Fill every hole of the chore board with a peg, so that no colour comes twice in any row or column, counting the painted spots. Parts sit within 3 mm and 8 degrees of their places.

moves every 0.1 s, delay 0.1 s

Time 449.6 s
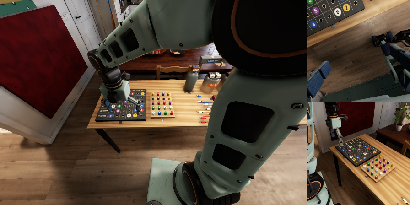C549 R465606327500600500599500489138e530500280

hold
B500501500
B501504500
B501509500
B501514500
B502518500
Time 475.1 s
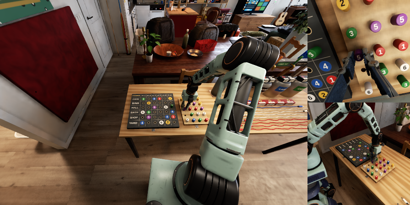C549 R566668382500600500600500504021e569533324

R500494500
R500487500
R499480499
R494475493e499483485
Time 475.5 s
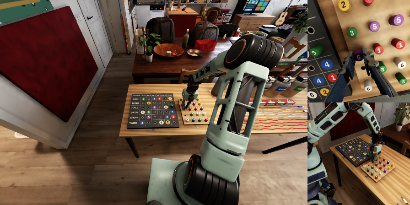C549 R565663382500600500600500504021e568530321

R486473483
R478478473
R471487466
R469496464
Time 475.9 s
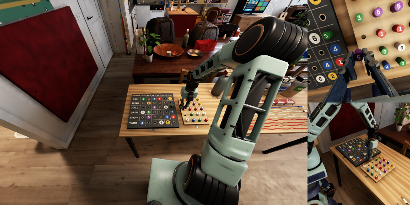C549 R557654371500600501600500504022e563519312

R470501463
R472505465
R476510471
R482515479
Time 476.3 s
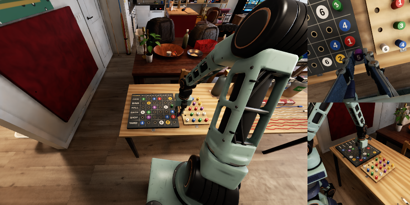C549 R545656356501600500600499504021e556514308

R489518487
R495517494
R498512498
R499506499
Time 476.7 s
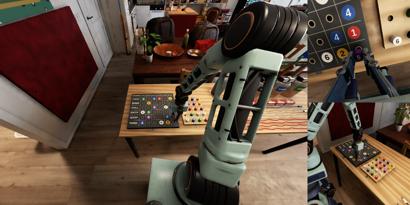C549 R542663352500600500600500504021e554516311

hold
hold
hold
R501503500
R501507500
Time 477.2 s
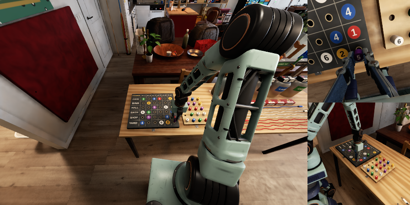C549 R542664352500600500600500504021e554517312

R501510501
R500510500
R500509500
R500507500
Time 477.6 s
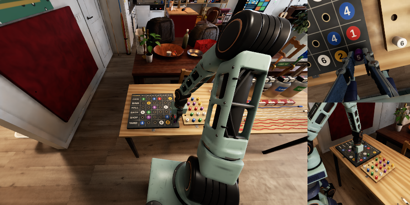C549 R542668352500600500600500504021e553519315

hold
hold
R500501500500500500515
hold
R500500500
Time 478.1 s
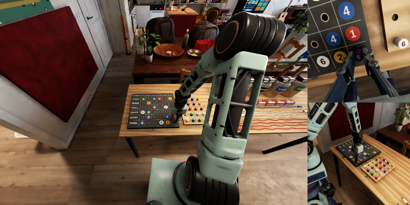C549 R542669352500600500600500503025e553520316

R500498500
R500495500
R500490500
R501482500
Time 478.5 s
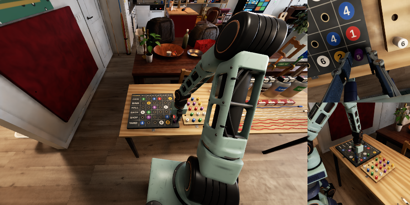C549 R542668352500600500600500504036e553519315

R505475501
R519476501
R534480503
R543490504
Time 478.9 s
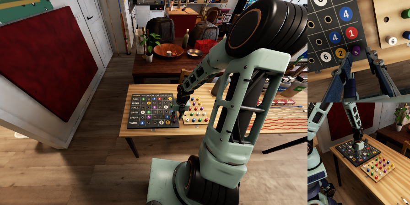C549 R548657353500600500600500504036e558513306

R546500504
R537514502
R526522503e520516512
R512524501
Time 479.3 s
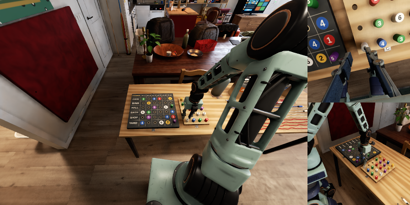C549 R565659354500600500600500504036e568518307

R503522500
R499516500
R499509500
R500504500
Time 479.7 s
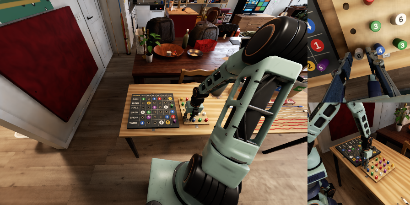C549 R567668355500600500600500504036e570522312

hold
R500500500
hold
R500500500500500500476
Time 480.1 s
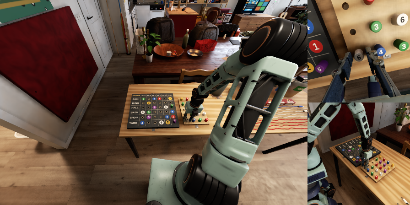C549 R567668355500600500600500504036e569522312

hold
hold
hold
hold
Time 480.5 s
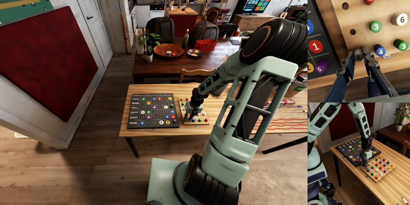C549 R567668355500600500600500504021e569522312

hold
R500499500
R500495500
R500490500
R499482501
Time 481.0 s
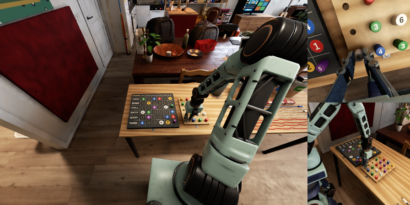C549 R566666355500600500600500504021e569521311

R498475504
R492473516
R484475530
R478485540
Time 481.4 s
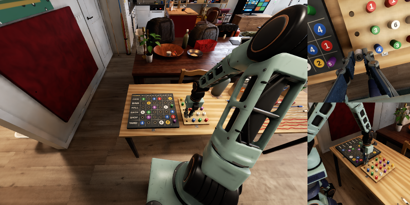C549 R564656360500600500600500504021e567517307

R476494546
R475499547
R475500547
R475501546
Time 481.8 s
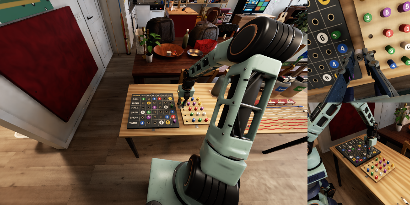C549 R551653381500600499600500504022e561524318

R476503545
R479508539
R483513532
R488517523
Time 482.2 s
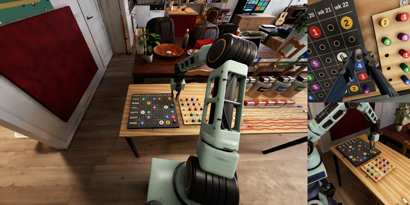C549 R543655397500600499600500504021e557533327

R493519513
R496515505
R499509501
R500504500
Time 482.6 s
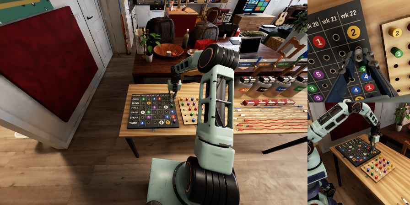C549 R539663402500600500600500504021e554541333

hold
hold
hold
R501503500
R501506501
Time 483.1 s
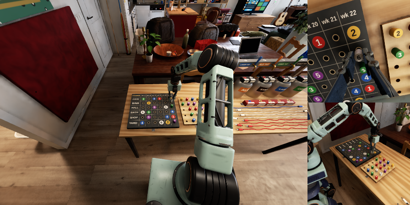C549 R539663402500600500600500504021e554541333

R500509501
R500510500
R500509500
R500507500
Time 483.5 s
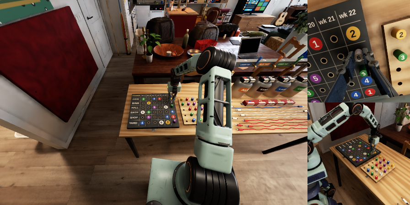C549 R540668402500600500600500504021e554544335

hold
hold
R500501500500500500515
hold
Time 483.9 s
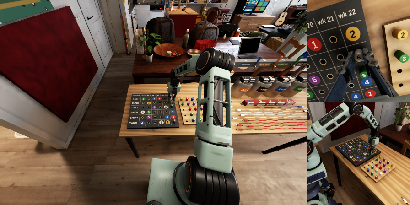C549 R540668402500600500600500504022e554544335

R500500500
R500498500
R500494500
R500490500e504495496
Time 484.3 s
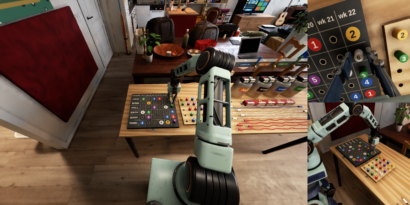C549 R540668402500600500600500504036e554544335

R501482500
R507475499
R520475496
R536480494
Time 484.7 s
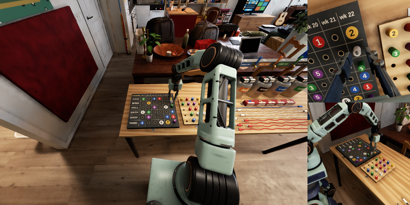C549 R544658402500600500600500504036e558538331

R547489492
R550496491
R550502491
R548505491
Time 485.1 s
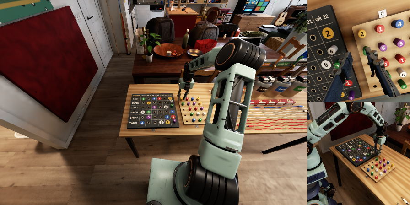C549 R562655399500600500600500504036e565536327

R539514493
R526521495
R513525498
R504522500
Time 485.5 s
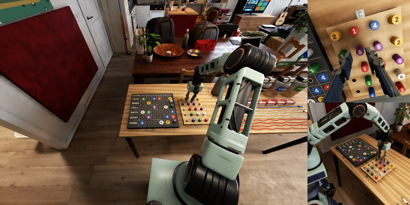C549 R577663396499600500600501504036e574541327

R500516500
R500509500
R500504500
hold
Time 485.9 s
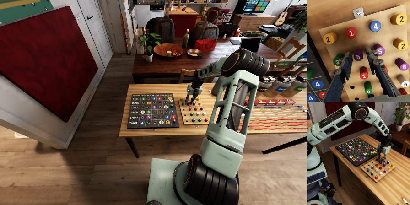C549 R577668396500600500600500504036e574543328

hold
hold
R500500500500500500476
hold
hold
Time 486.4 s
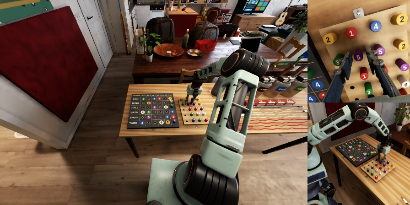C549 R577668396500600500600500504029e574543328

hold
hold
hold
R500497500
R500493500
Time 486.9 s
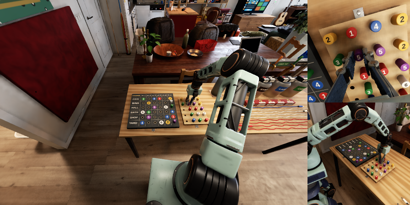C549 R577668396500600500600500504021e574543328

R499486500
R498478501e501489493
R490474504
R476474509
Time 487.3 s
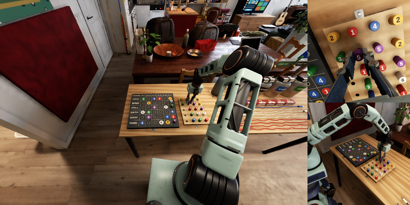C549 R577661397500600500600500504021e574539326

R462480514
R456489517
R452497518
R452501518
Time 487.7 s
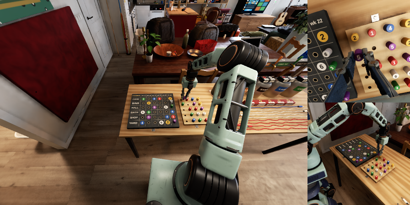C549 R560653403500600500600500504021e564538329

R450501518
R451501518
R455505517
R461510514
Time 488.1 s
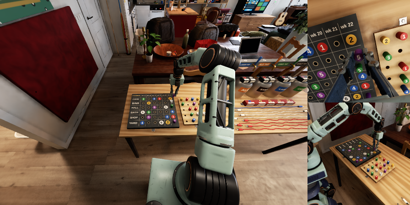C549 R538654410500600500600500504021e552544335

R471515511
R482518507
R491518504
R497512501
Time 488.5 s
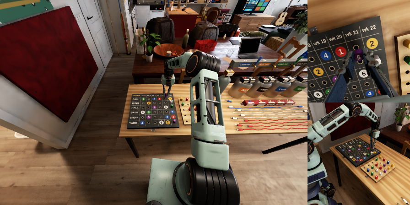C549 R527661414500600499600500504021e546551339

R499506500
R500503500
hold
hold
